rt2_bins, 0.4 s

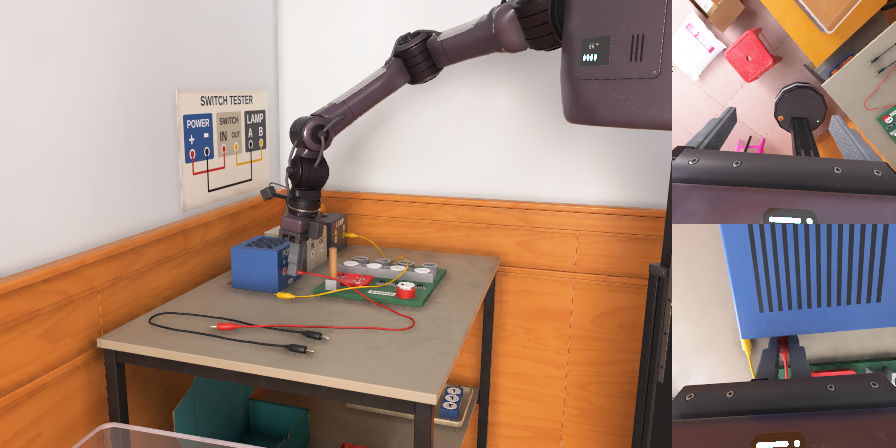R 456 -505 49, 12 -11 -99, -65 -76 0, 11. L 486 203 523, 0 0 -100, 0 -100 0, 110. Base. Camera 814 724 413, -34 -92 -21, -94 34 0

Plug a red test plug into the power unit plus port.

0 135 122 128 128 128 128 255 128 129 128 128 128 128 0 128 128 128
